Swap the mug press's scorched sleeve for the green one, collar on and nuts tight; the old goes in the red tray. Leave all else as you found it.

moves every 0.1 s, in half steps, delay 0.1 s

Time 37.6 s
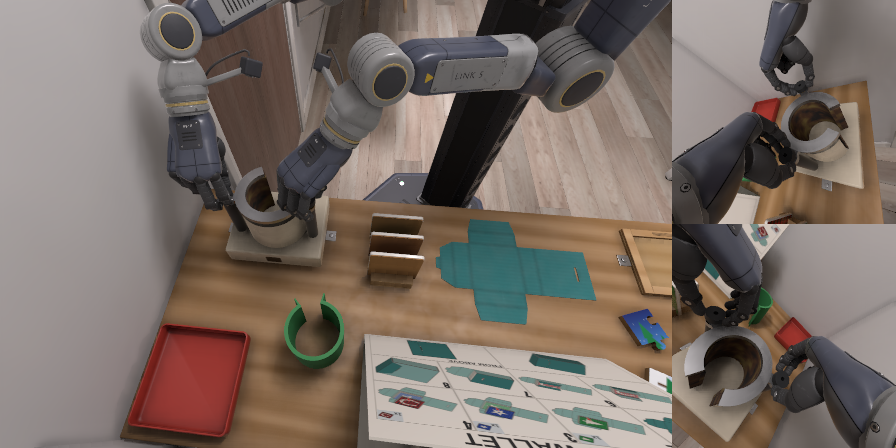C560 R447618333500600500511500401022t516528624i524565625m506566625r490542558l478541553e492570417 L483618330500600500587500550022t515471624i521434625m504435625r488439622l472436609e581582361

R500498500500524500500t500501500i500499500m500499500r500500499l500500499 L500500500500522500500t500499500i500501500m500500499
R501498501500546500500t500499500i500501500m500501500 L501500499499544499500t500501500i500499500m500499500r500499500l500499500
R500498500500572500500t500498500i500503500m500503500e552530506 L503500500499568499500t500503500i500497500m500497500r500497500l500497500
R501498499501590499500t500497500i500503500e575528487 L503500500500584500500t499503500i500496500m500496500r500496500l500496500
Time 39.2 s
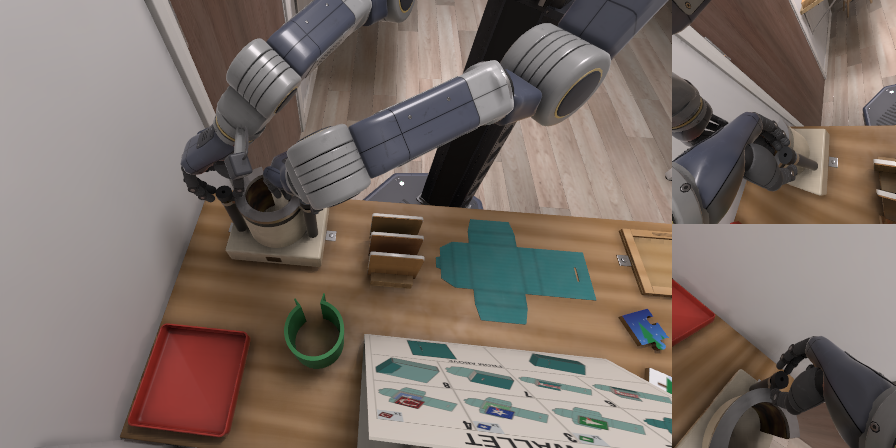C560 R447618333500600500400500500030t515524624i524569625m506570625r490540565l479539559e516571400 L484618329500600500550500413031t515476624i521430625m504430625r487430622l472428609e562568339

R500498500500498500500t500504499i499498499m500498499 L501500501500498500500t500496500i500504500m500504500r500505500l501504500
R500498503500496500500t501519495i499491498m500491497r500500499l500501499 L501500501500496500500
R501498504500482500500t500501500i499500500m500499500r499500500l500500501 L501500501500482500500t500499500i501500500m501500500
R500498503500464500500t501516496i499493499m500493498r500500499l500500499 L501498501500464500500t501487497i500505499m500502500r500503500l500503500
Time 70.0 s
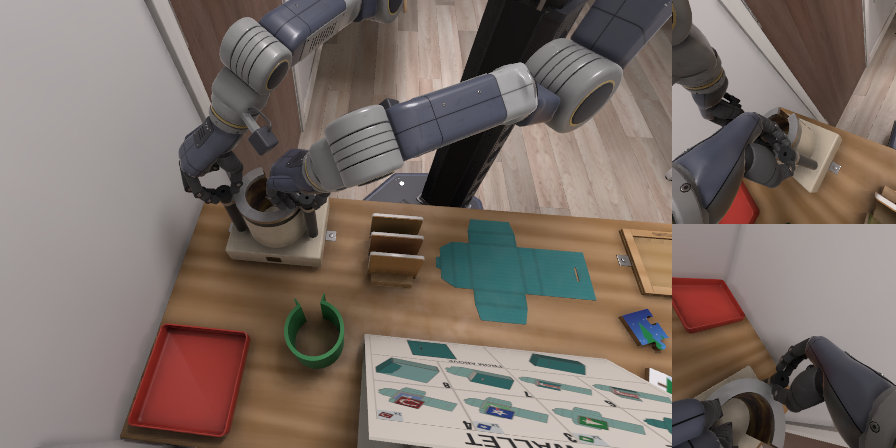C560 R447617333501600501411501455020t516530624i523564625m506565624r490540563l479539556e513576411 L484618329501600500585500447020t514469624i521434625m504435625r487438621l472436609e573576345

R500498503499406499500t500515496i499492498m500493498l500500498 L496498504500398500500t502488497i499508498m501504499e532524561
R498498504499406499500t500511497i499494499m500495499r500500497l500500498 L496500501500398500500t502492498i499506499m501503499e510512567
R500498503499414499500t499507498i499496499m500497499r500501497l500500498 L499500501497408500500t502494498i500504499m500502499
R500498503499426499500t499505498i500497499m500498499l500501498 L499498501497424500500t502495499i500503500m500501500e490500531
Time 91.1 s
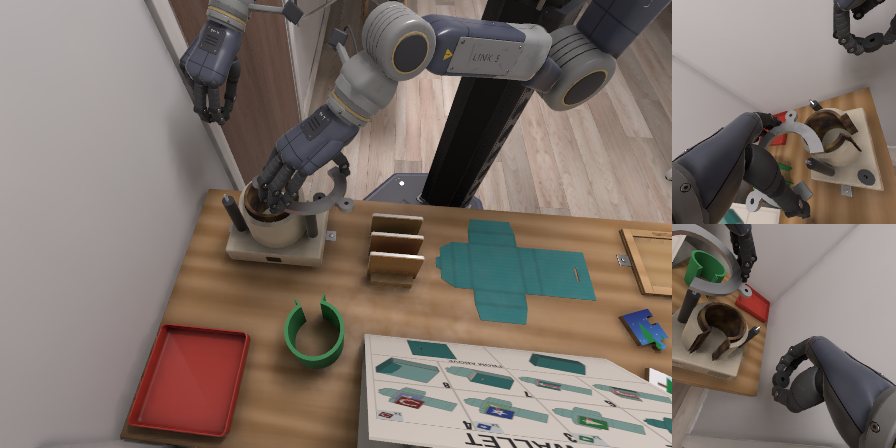C560 R445607367483598495458488410021t515529624i523564625m506565625r490543556l478542551e520584439 L486606327492599487592512537096t516521618i522389621m504390624r487394621l473399604e586583362

R513550441504534480500 L592482461481540506500t496490502r502507502
R510560461503522486500 L593482459483540505500
R506572480500512492500t501513496m501494498 L593484459483538505500
R503578494 L592484461483538505500
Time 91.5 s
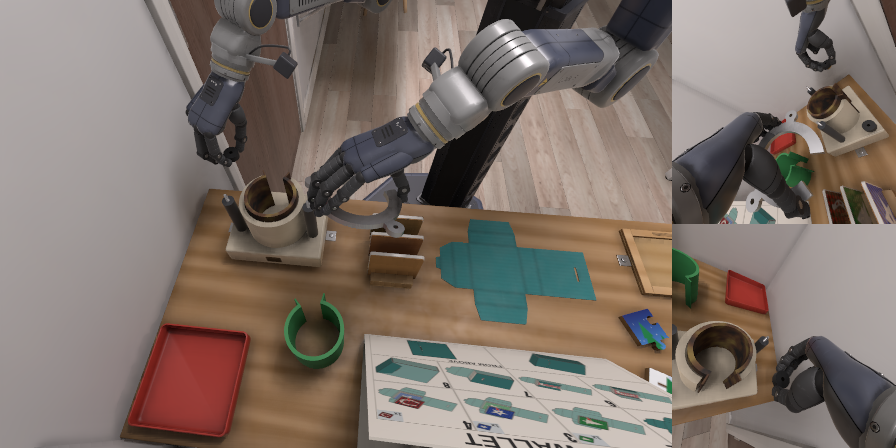C560 R448619353499600501435500424021t515529624i523564625m506565625r490543556l478542551e513583433 L506602317482596477598520505096t515522618i522389621m504390624r487394621l473399604e602585367

R501578501 L588484462483538505500
R501572501 L582484465484536504500
R501560501 L569488469487530504500
R501544501 L553492475491522503500
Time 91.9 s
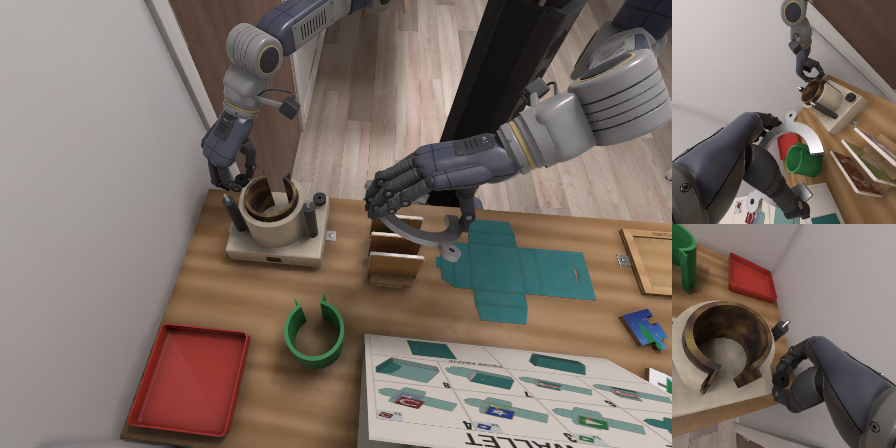C560 R448638352501600501433501425021t515529624i523565625m507566625r490543556l478542551e514583433 L527598308469591471593523472096t515522618i522389621m504390624r487394621l473399604e605585371

R501528501 L532496487494512500500
R501516501
R501510501
R500506503 L500498503501500499500
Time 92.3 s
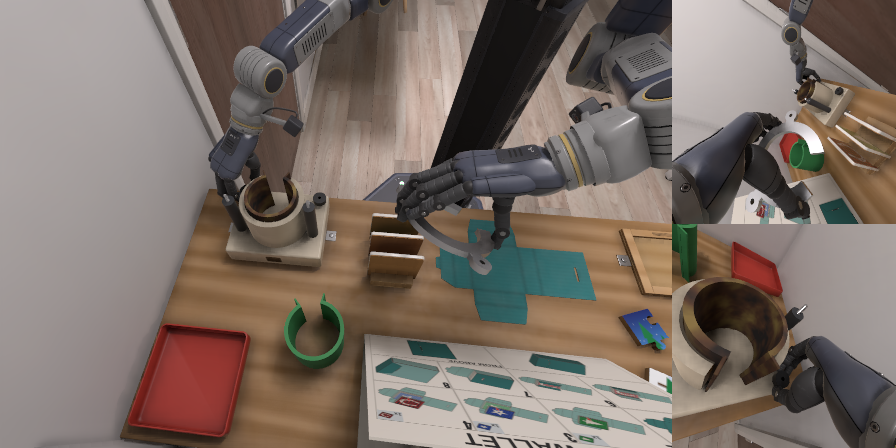C560 R448644352500600500434500425021t515529624i523565625m507566625r490543556l478542551e514583433 L533597305466589470591523464096t515522618i522389621m504390624r487394621l473399604e604585371

hold
hold
R501498501
Lt495490503i497515505r503507502
hold
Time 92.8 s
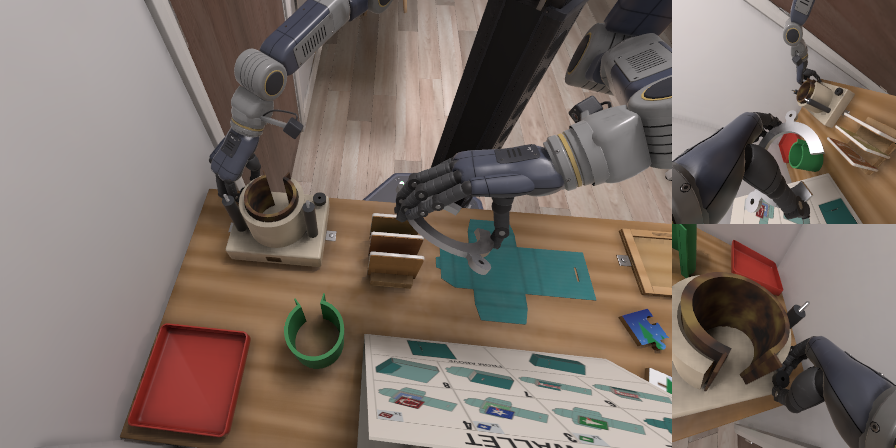C560 R448644352500600500434500425021t515529624i523565625m507566625r490543556l478542551e513583432 L532597305466590471591522464096t515522618i522389621m504390624r487394621l473399604e603585370

hold
L500500503
Lt497490503i497515504m501506501r503506502
hold
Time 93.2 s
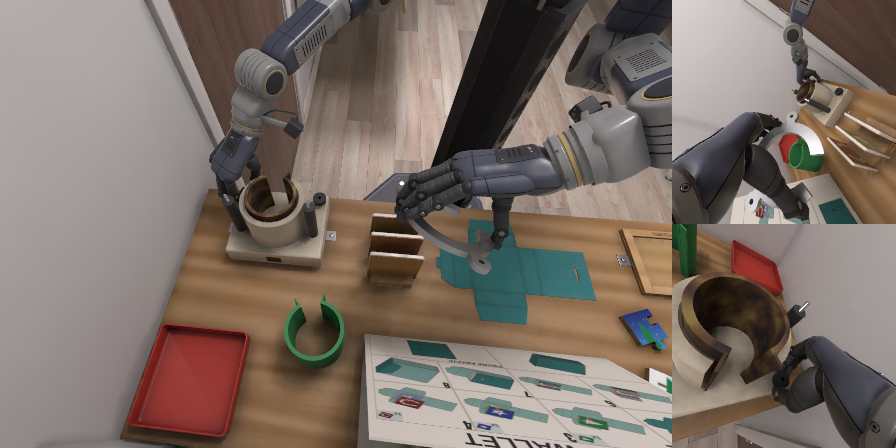C560 R448644352500600500434500425021t515529624i523565625m507566625r490543556l478542551e514583433 L532597305466590471591522464096t514523618i522390622m504390624r487394622l473399604e603585370

hold
R501500501t501507498i500497499m499496499 Lt498490503i497514504r502506501
Rt500501500i500499500m500499500
R501498501t500499500i500502500m500502500
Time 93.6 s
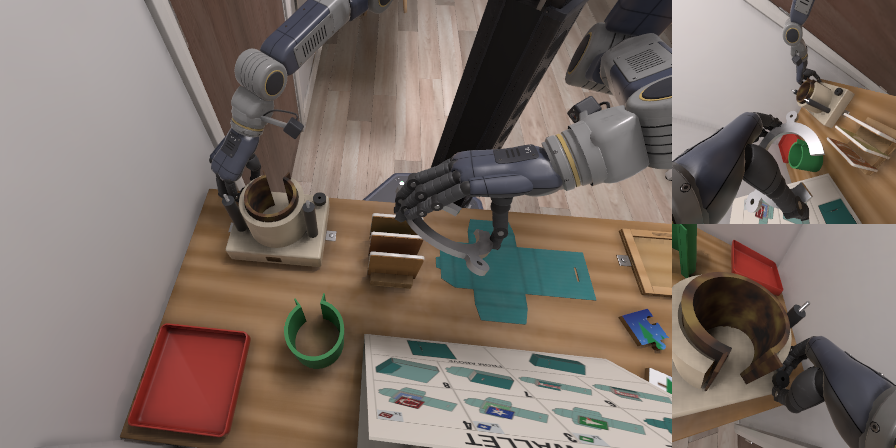C560 R448645352500600500434500425021t515529624i523565625m507566625r490543556l478542551e514583432 L532597305466590471591522464096t514523618i522390622m504390624r488394622l473399604e604585370

R501494501t500497500i500503500m501503500
R501480501t500497500i500504500m500504500 Lt499490503
R501462501t500492500i500508500m500508500r500499502l500499501
R501448501t500484500i500516500m500515500r500497503l500500503
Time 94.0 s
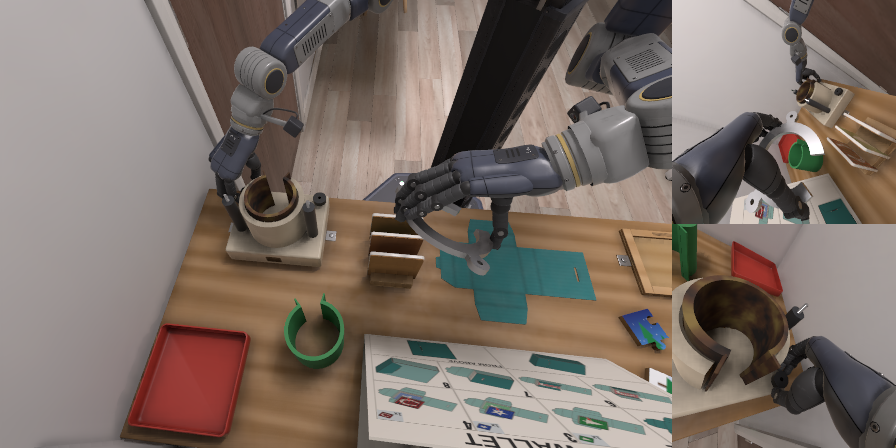C560 R448642352500600500434500425028t515525624i523568625m507569626r490543556l478542551e514583433 L532598305467590471591522464096t515523618i522390622m504390624r488394622l473399604e604585370

R501440501t500477501i500522500m500521500r500498506l500499504
R501434501t500474501i500526500m499525500r500499504
R501430501t500476498i500521499m499524499r500500503l501498504
R500430500r500500502
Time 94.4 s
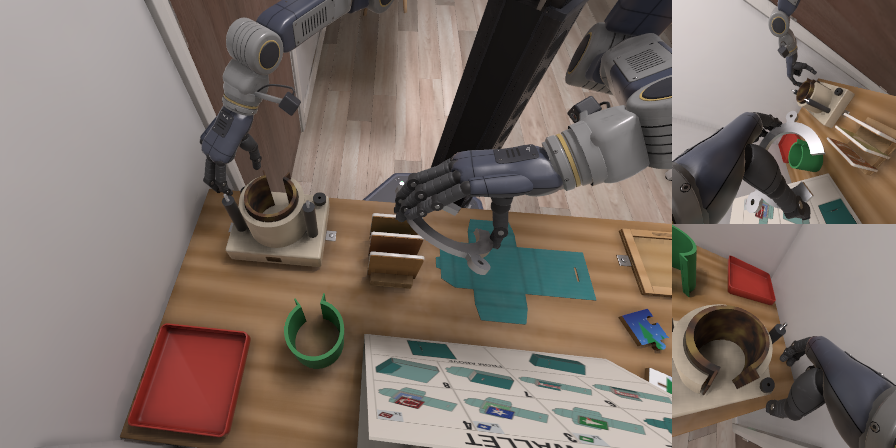C560 R448630352500600500433500425073t515503625i523591626m507591626r490540561l478541555e514583433 L532597305466590471591522464096t515523618i522390622m504390624r488394622l473399604e604585370

R503432497500502500500i500507498r500500502l501499503
R513440491i500504499m500502500r500500502
R526452481501502499500t500499500r500500502l500500502
R542466463500506500500r500500502
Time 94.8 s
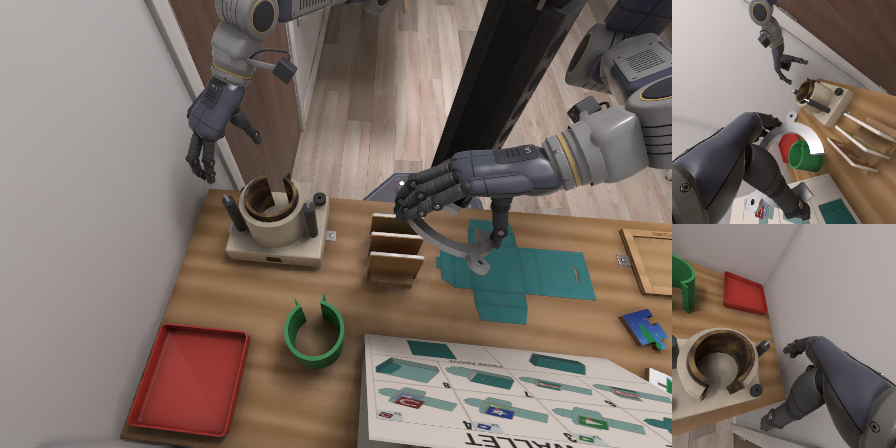C560 R450614351500600500433500426096t515489623i523606624m506606625r490540564l479539559e512582431 L532598305467590471591522464096t515523618i522390622m504390624r488394622l473399604e604585370

R556480451500508500500r500500502 L501498501
R557496450500508500500
R553508454500508500500
R539514466
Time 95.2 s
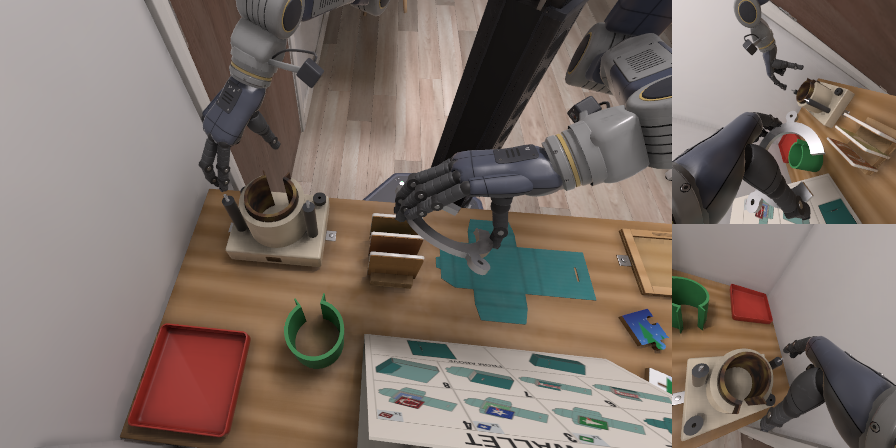C560 R460611341500600500429500430096t515488623i523606624m506606625r490540566l478539560e512582428 L532597305467590471591522464096t515523618i522390622m504390624r488394622l473399604e603585370

R525514480500502500500
R513508493
hold
R500500503
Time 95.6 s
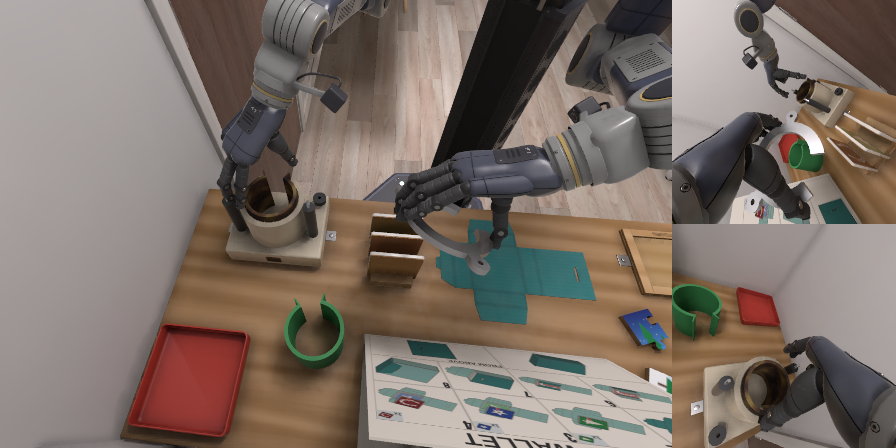C560 R466614336500600500427500432096t515488623i523606624m506606625r490540566l478539560e512581425 L532597305466590471591522464096t515523618i522390622m504390624r488394622l473399604e603585370

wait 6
R500500503
hold
hold
hold
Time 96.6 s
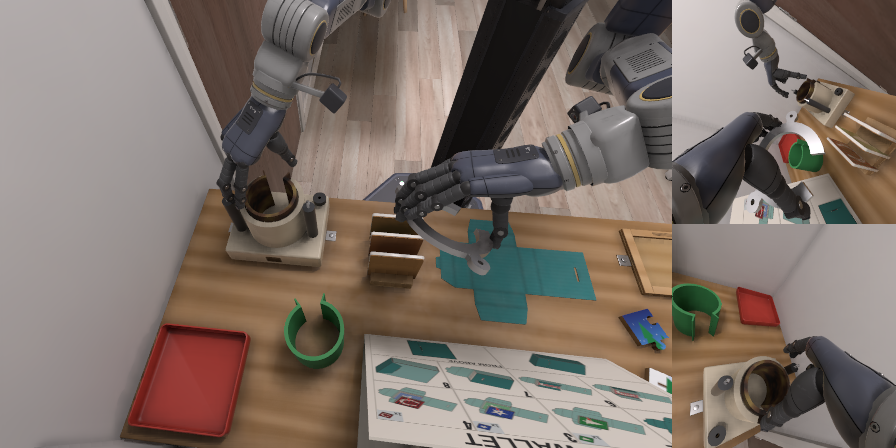C560 R466614336500600500427500431096t515488623i523606624m506606625r490540566l478539560e512581425 L532597305466590471591522464096t515523618i522390622m504390624r488394622l473399604e603585370

R500506503
R500516503
R500522503500502500500
R501524501
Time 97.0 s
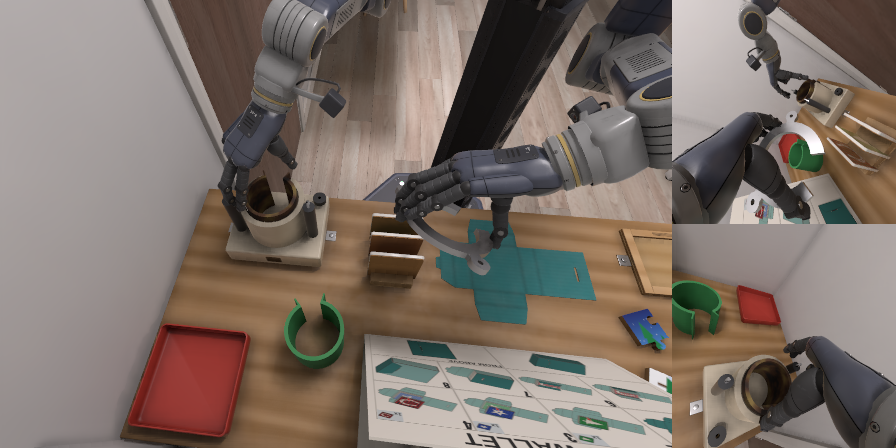C560 R465617336500600501427501432096t515488623i523606624m506606625r490540566l478539560e513581426 L532597305466590471591522464096t515523618i522390622m504390624r488394622l473399604e603585370

R501524501 Lr501506502
R501522501
R500520503
R503518503
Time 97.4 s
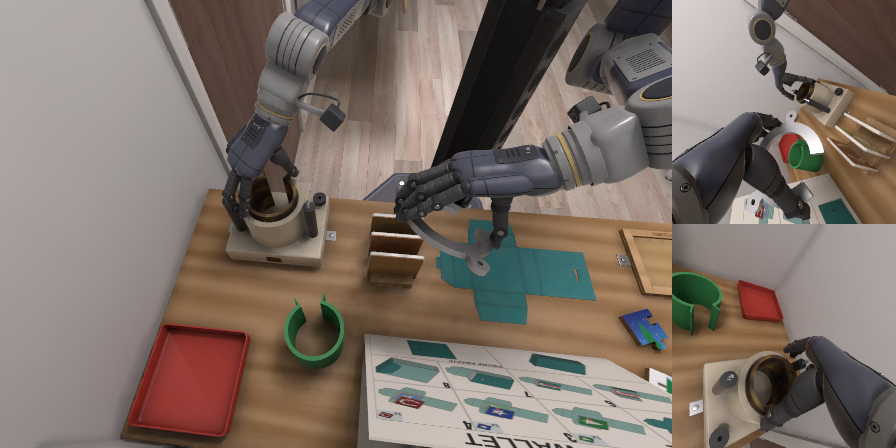C560 R466622336500600501427501432096t515488623i523606624m506606625r490540566l478539560e513582426 L532597305466590471591522464096t515523618i521390622m504390624r487394623l473399604e603585370

R501514501
R501512501
hold
hold
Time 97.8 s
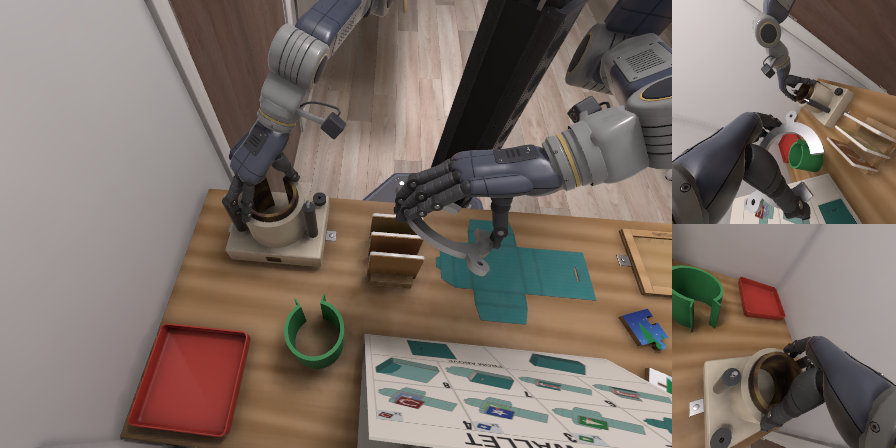C560 R466625336500600501427501432096t515488623i523606624m506606625r490540566l478539560e514582427 L532597305466590471591522464096t515523618i521390622m504390624r487394623l473399604e603585370

hold
Rt500504501i500491501m500495500
hold
Ri500492501m500495500
Rt500502500i500499500m500499500
Rt500511502i500496501m500495501r500500499l501500499
Rt501519503i500492501m500491501r500500497l501500497
Rt501525503i500488502m500487501
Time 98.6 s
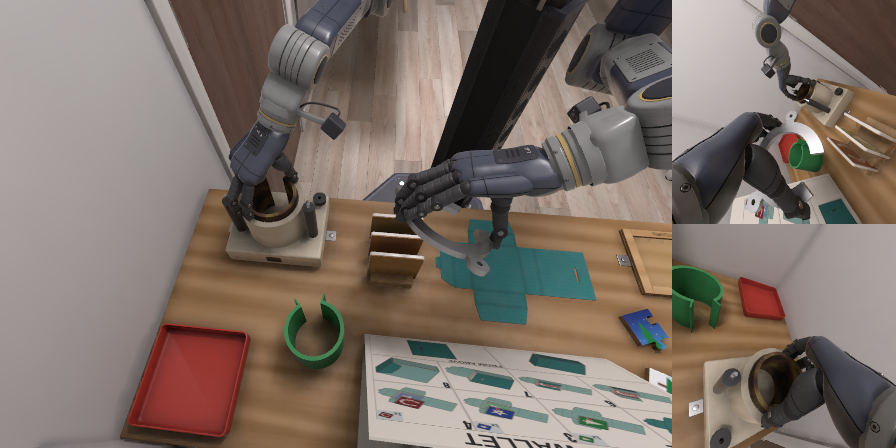C560 R466625336500600500427500432093t515493624i524599625m506604625r490540566l479539559e514582427 L532597305466590471591522464096t515523618i521390622m504390624r487394623l473399604e603585370

Rt501522503i499486502m500486501r500500497 Lt496490503r502506501
Rt501522502i499486502m500485501r500500497l501500497
Rr500500497
Rr500500497
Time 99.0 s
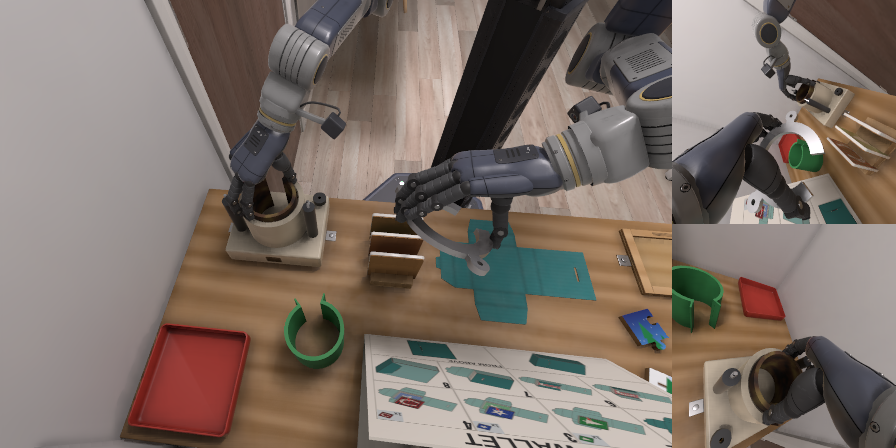C560 R466625336500600500427500432091t514495625i524598625m506604625r490540562l479539556e514582427 L532597305466590471591522464096t515523618i521390622m504390624r487394623l473399604e604585370

Rt502522502r500500497l500500498
hold
R500498503
R500492503r499501498l500501498
R501480501e490498501
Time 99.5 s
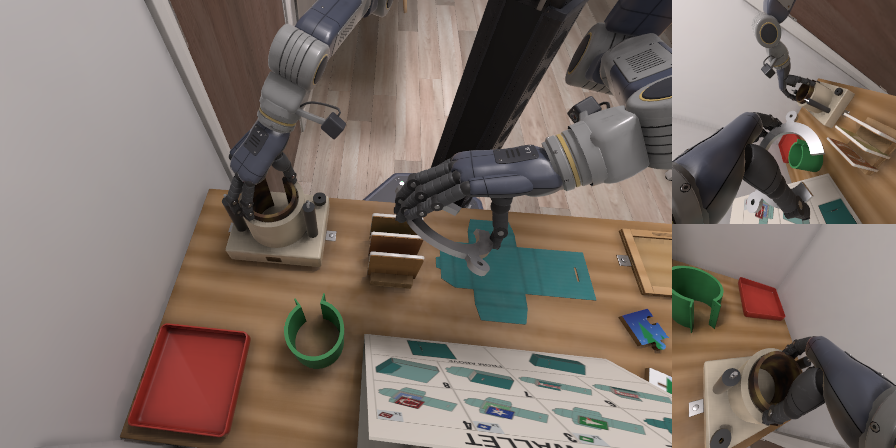C560 R465625336500600501427500432091t515495625i524598625m506604625r491540558l479539553e514582427 L532598305466590471591522464096t515523618i521390622m504390624r487394622l473399604e604585370

R501464501
R501450501t501522502i498484502m500492500r500502499l500501499
R501436501
R501426501
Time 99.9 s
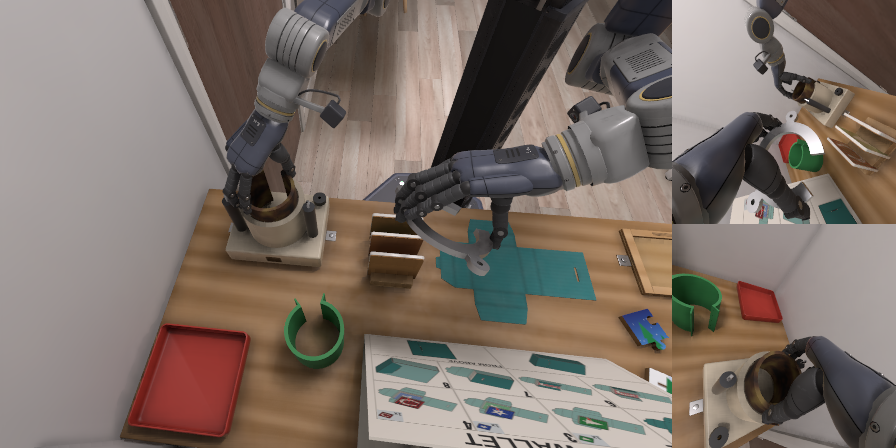C560 R466619336500600501427500432088t515495625i524598625m506599626r490541557l479541552e512581427 L532597305466590471591522464096t515523618i521390622m504390624r487394622l473399604e604585370

R500420500
R499420501
R498424504
R498434507
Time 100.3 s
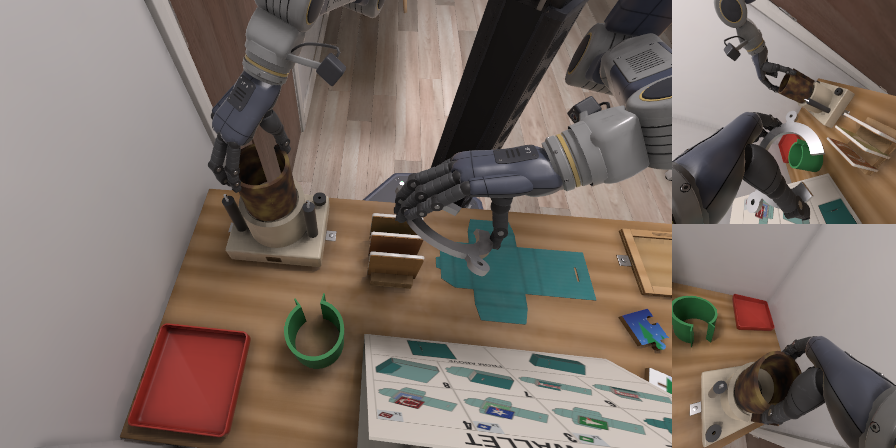C560 R465602336500600500427500432088t515495625i524598625m506598626r490542556l478541551e509580423 L532598305466590471591522464096t515523618i521390622m504390624r487394622l473399604e603585370

R498448510
R498466507500502500500
R498484504
hold
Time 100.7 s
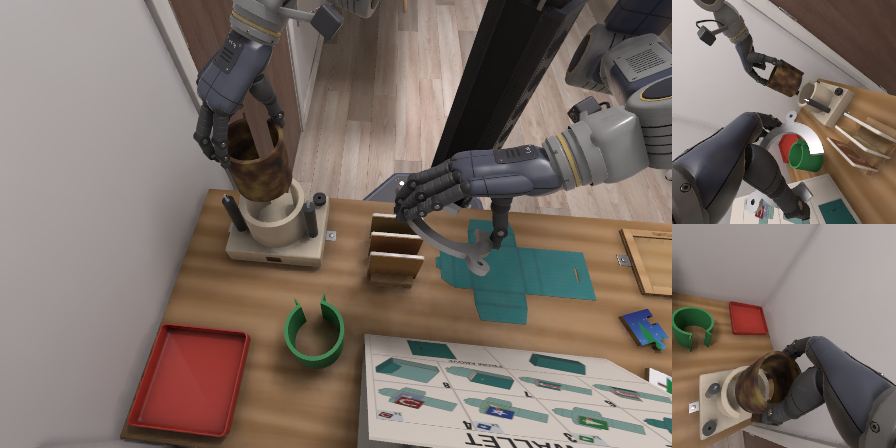C560 R465590337500600500426500433088t515495625i524598625m506598626r490542556l478541551e506578419 L532597305466590471591522464096t515523618i521390622m504390624r487394622l473399604e604585370

hold
B501500501
B505498508
R501498501 B513496522
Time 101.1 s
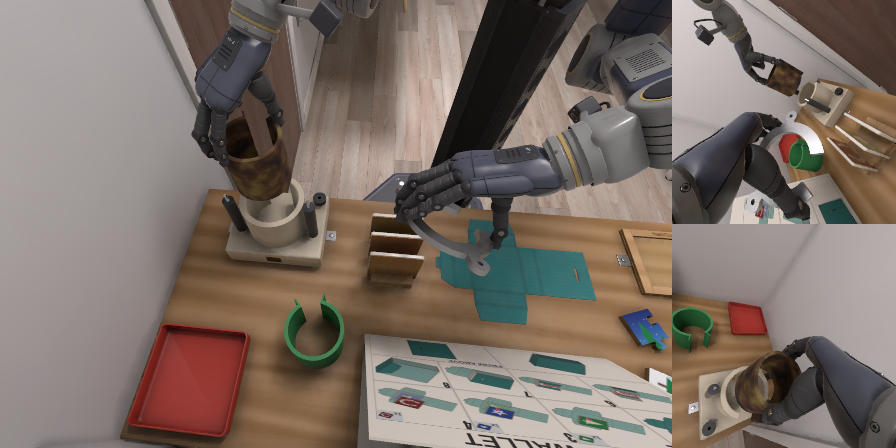C560 R465590337500600500426500433088t515495625i524598625m506598626r490542556l478541551e506578419 L532597305467590471591522464096t515523618i521390622m504390624r487394622l473399604e603585370

B523493537
B532491550
B538490560
B542490566
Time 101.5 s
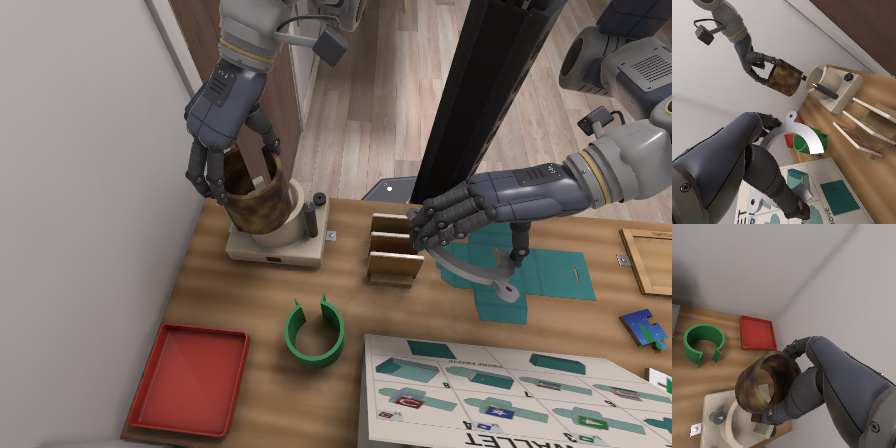C560 R466590318500600500435500424088t515495625i524598625m506598626r490542556l478541551e497578407 L537597294471589467595522476096t515523618i521390622m504390624r487394622l473399604e600585368

B544489569
B542489567
Rt500522502m501493500r500501499l500501500 B538491562
B533492553
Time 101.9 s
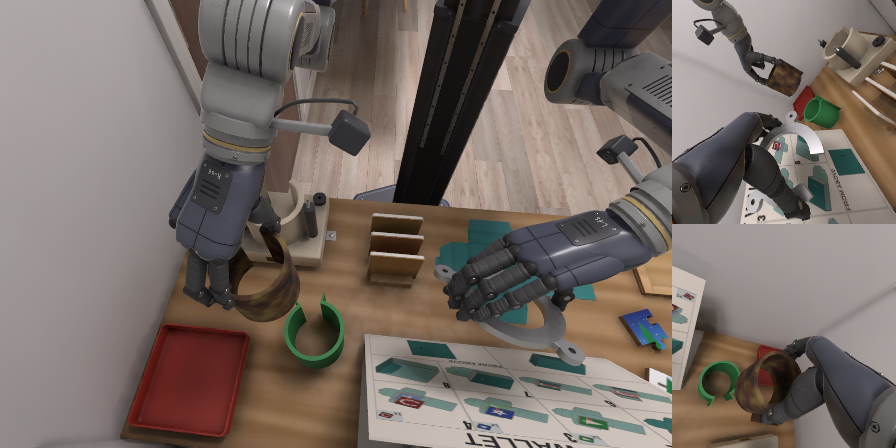C560 R472590285500600501453501412088t515495625i524598625m506598626r490542556l478541551e484578380 L546598277478590461597522497096t515523618i521390622m504390624r487394622l473399604e593585363

B526493541
B517495527
Lt498490503m500505500r503506501 B507498512
hold
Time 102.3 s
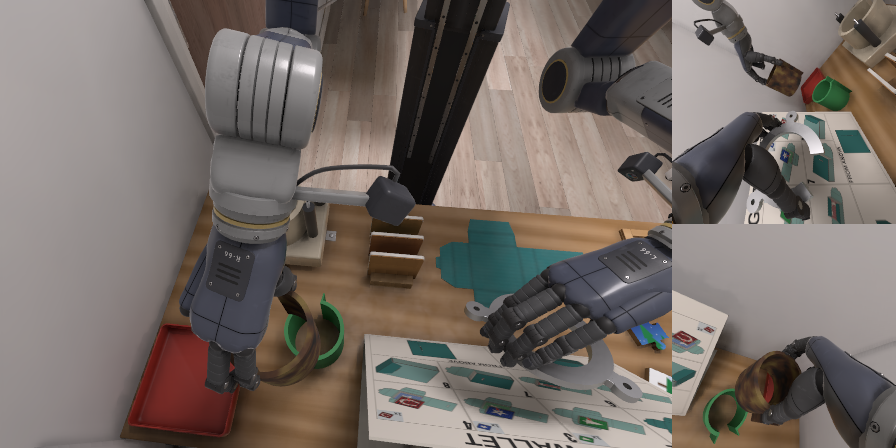C560 R479590268500600501463501407088t515495625i524598625m506599626r490543556l478542551e480578361 L553598269483590459597522508096t515523618i521390622m504390624r487394622l473399604e589585360

hold
hold
hold
hold
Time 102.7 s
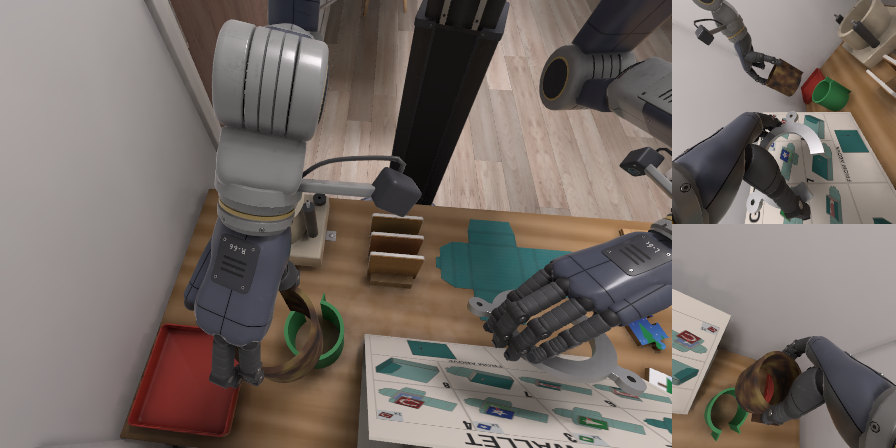C560 R479590270500600500463500407088t514495625i524598625m506599626r490543556l478542551e480578361 L554597270482589459597522507096t515523618i521390622m504390623r487394622l473399604e589585360

R479514498500504500500
R459528500500506500500
R442540499500508500500
R434548496500512500500
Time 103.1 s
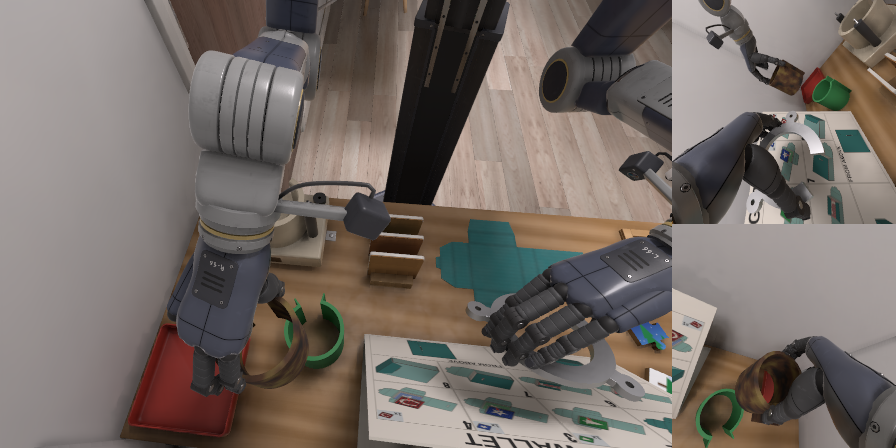C560 R471596268500600501459501409088t514495625i524598625m506599626r490543556l478542551e479578363 L554597269483590459597522507096t515523618i521390622m504390623r487394622l473399604e589585359

R425554493500512500500
R421558492497512500500
R421558492497514500500
R421558492499514501500 L501498504
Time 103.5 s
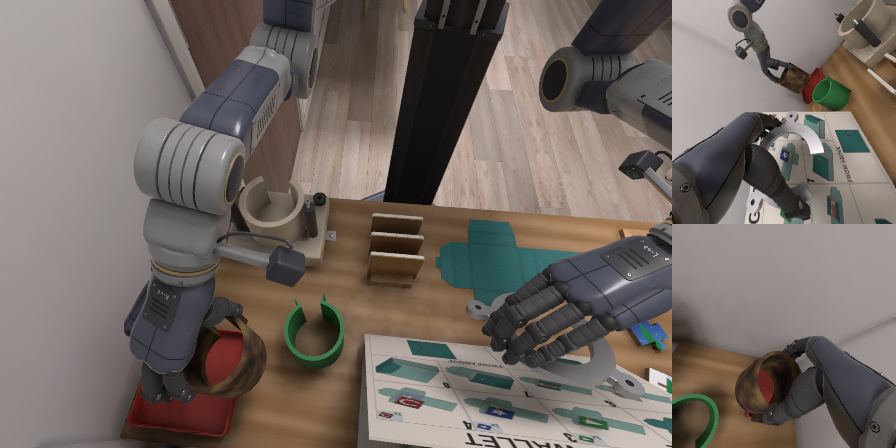C560 R453609266501600501450501413088t514495625i524598625m506599626r490543556l478542551e477578364 L554598269483590459597522507096t515523618i521390622m504390623r487394622l473399604e589585359

R425554493499512501500
R432550495500512500500t502522502i497484501
R444542495500510500500
R458532496499506501500
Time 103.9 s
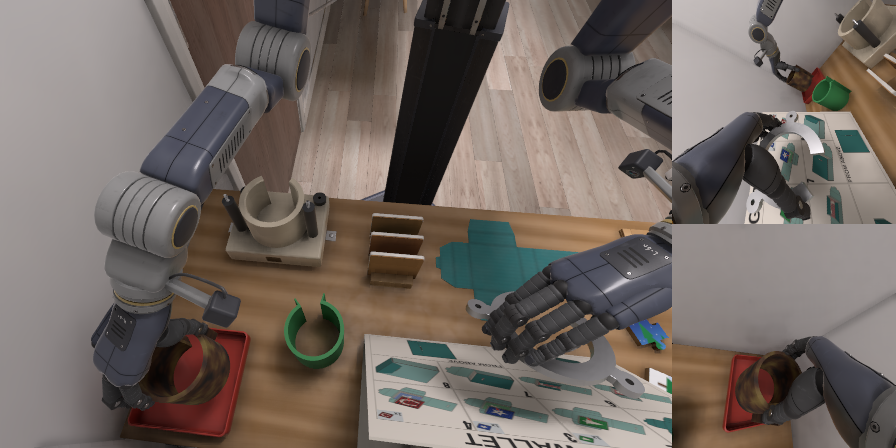C560 R440620265501600501443502418088t515495625i523598625m506599626r490543556l478542551e474577362 L554597270483590459597522507096t515523618i521390622m504390623r487394622l473399604e589585360

R477518499
L501498501t496490503m501505501r502506501
hold
hold
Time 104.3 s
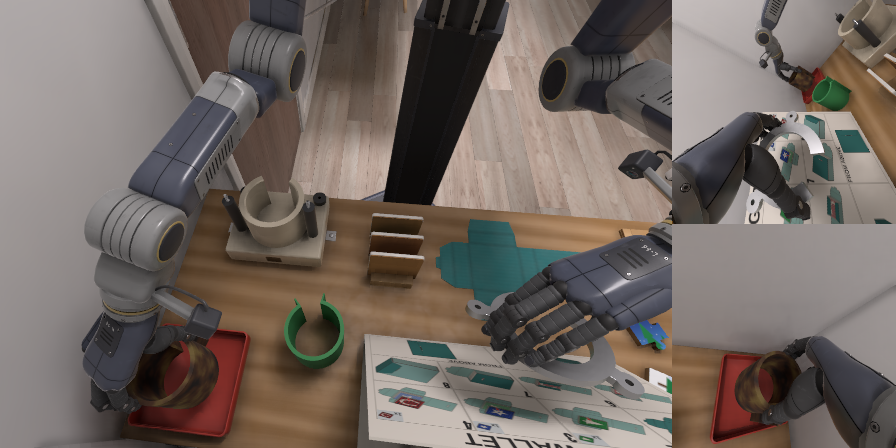C560 R435624264500600501442501419088t515495625i523598625m506599626r490543556l478542551e473576361 L554597270483590459597522507096t515523618i521390622m504390623r487394622l473399604e589585359

hold
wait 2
R503498500
hold
R501496501
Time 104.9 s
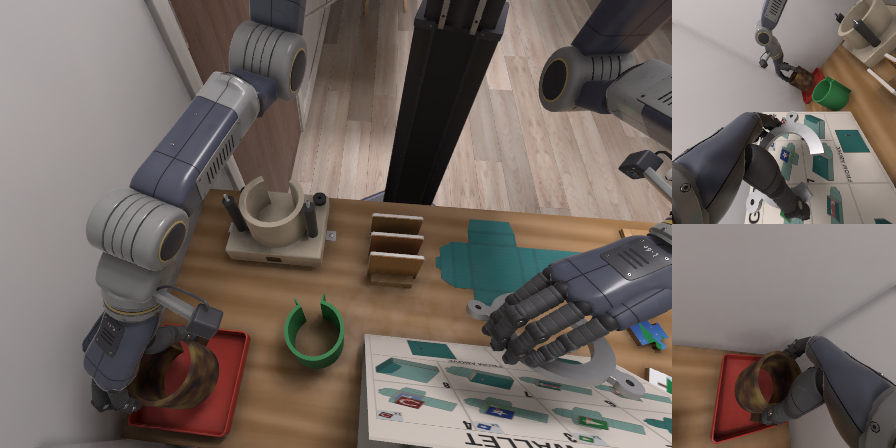C560 R435624264500600501442501419088t515495625i523598625m506599626r490543556l478542551e473576361 L554597269483590459597522507096t515523618i521390622m504390623r487394622l473399604e589585359

Rt500522502i499484502m502493500
hold
R499502501
R497512500
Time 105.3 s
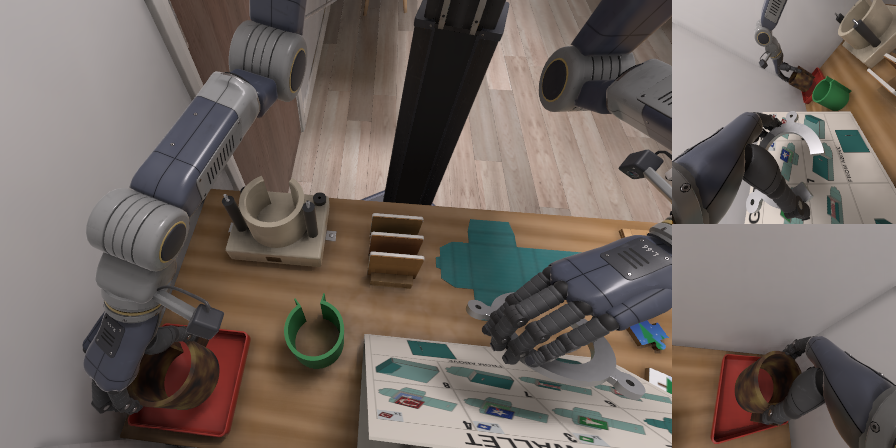C560 R435624264500600501442501419088t515495625i524598625m507599626r490543556l478542551e473576361 L554597270483590459597522507096t515523618i521390622m504390623r487394622l473399604e589585359

R497520500
R497526500
R499528501
R500526503
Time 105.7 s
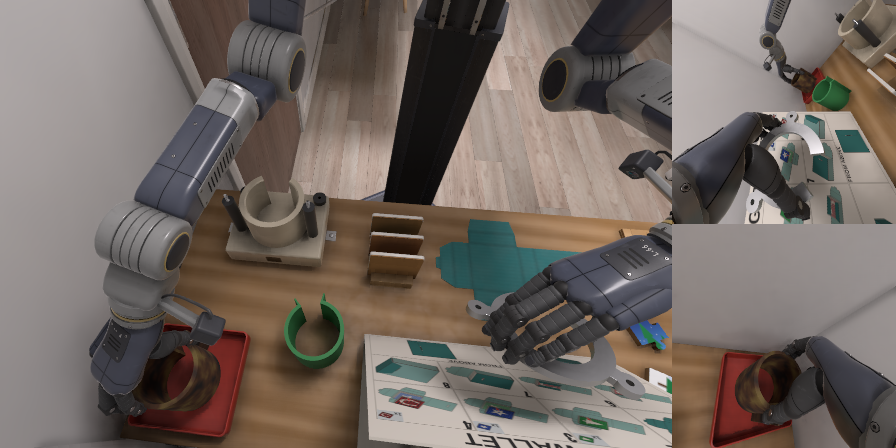C560 R434630263500600501442501419088t515495625i524598625m507599626r490543556l478542551e473576360 L554597270483590459597522507096t515523618i521390622m504390623r487394622l473399604e589585359

R500522503
R500516503
R500510503
R501506501
